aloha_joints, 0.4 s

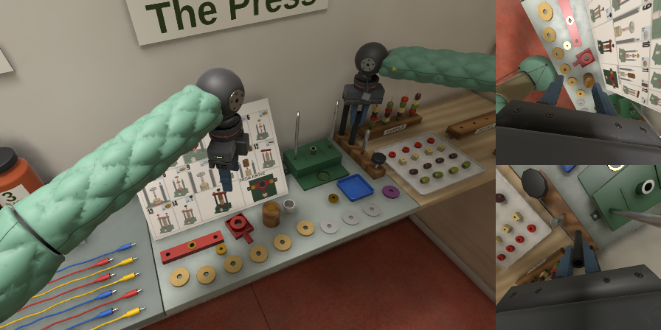R joints 111 45 -108 87 -75 88 -117, 876 -311 130, 0 0 -100, 41 91 0, 18. L joints 116 46 -96 108 111 -97 -61, 703 181 243, 0 0 -100, 84 -55 0, 54. Torso joints 561. Base. Camera 238 300 725, 69 -24 -69, -38 -92 -6
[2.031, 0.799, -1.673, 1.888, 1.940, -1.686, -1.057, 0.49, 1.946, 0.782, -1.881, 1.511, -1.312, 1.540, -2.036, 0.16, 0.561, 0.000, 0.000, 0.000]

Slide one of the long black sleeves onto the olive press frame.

[2.029, 0.790, -1.678, 1.896, 1.923, -1.681, -1.045, 0.42, 1.951, 0.779, -1.877, 1.505, -1.308, 1.549, -2.038, 0.09, 0.561, 0.000, 0.000, 0.000]
